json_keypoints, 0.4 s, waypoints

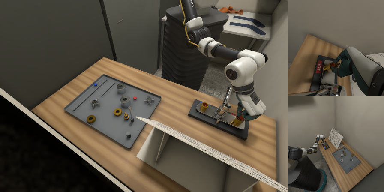R 640 -181 86, 1 0 -100, 95 32 1, 4, tips 16 34 124, 16 61 124, 7 45 63, -10 43 56, -22 42 51. Base. Camera 771 -666 589, -61 20 -76, 36 93 -4
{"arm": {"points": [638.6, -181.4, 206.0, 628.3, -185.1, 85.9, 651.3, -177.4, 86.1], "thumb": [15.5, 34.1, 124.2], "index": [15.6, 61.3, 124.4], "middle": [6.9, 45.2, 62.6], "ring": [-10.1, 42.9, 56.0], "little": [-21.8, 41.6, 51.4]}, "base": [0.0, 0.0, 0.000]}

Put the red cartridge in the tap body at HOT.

{"arm": {"points": [636.9, -181.7, 187.1, 627.6, -184.7, 67.1, 646.6, -178.3, 67.1], "thumb": [15.9, 44.2, 121.3], "index": [16.9, 52.7, 121.9], "middle": [6.9, 44.5, 63.4], "ring": [-10.2, 43.2, 55.8], "little": [-21.4, 41.6, 51.4]}, "base": [0.1, 0.0, 0.000]}
